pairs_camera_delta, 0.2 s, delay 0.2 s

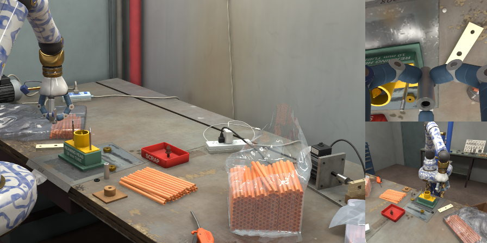R -402 -1 1856, -3 95 32, -3 -32 95, 10, tips 0 -14 132, 11 7 132, -11 6 132. Base. Camera 718, 2 -95 -32

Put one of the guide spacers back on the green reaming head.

position x=+45 y=-42 z=-13 rotation rx=-0.6 ry=+15.2 rz=+5.2 grip=-10 thumb thumb_x=+0 thumb_y=+6 thumb_z=-3 index index_x=-8 index_y=-5 index_z=-6 middle middle_x=+8 middle_y=-5 middle_z=-6 | base forward=+0 left=+0 turn_left=+0.0
